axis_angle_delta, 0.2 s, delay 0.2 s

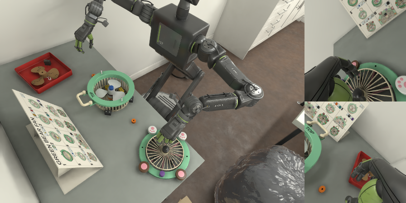R 440 -313 195, -1 0 -100, 100 0 -1, 42, tips 15 18 124, 24 75 125, 6 75 125, -10 40 66, -21 39 60. L 494 350 109, 8 -2 -100, -99 8 -8, 49, tips 15 -14 124, 23 -78 125, 7 -79 125, -10 -40 66, -21 -39 59. Base. Camera 921 536 962, -50 -35 -79, -68 72 12

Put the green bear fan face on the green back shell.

right position: 0.1 -0.1 0.0; rotation: -0.52 0.48 -0.71 0.1; thumb: 0.0 0.1 0.0; index: 0.0 0.0 0.0; middle: 0.0 0.0 0.0; ring: 0.0 0.0 0.0; little: 0.0 0.0 0.0
left position: 0.7 3.2 -1.4; rotation: 0.06 0.45 0.89 10.2; gripper: 4.9; thumb: 0.0 0.0 0.0; index: 0.0 -0.1 0.0; middle: 0.0 0.0 0.0; ring: 0.0 0.0 0.0; little: 0.0 0.0 0.0
base: 0.0 0.0 0.0
